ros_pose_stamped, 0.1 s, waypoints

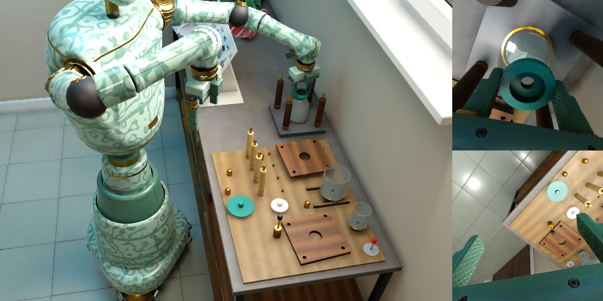R 430 -181 489, 1 0 -100, 0 100 0, 110. L 538 457 146, 1 1 -100, 65 76 1, 57. Base. Camera 860 -1058 1314, -27 66 -70, 91 41 3
right_pose: {position: {x: 0.4302, y: -0.1806, z: 0.4891}, orientation: {x: 0.000, y: 1.000, z: -0.002, w: 0.003}}
right_gripper: {position: 0.1100}
left_pose: {position: {x: 0.5382, y: 0.4570, z: 0.1456}, orientation: {x: 0.350, y: 0.937, z: 0.005, w: 0.004}}
left_gripper: {position: 0.0573}
base: {forward: 0.0000, left: 0.0000, turn_left: 0.000}

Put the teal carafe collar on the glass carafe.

right_pose: {position: {x: 0.4300, y: -0.1811, z: 0.4885}, orientation: {x: 0.000, y: 1.000, z: 0.000, w: -0.001}}
left_pose: {position: {x: 0.5379, y: 0.4573, z: 0.1388}, orientation: {x: 0.354, y: 0.935, z: 0.001, w: 0.004}}
left_gripper: {position: 0.0483}
base: {forward: -0.0003, left: 0.0004, turn_left: 0.000}
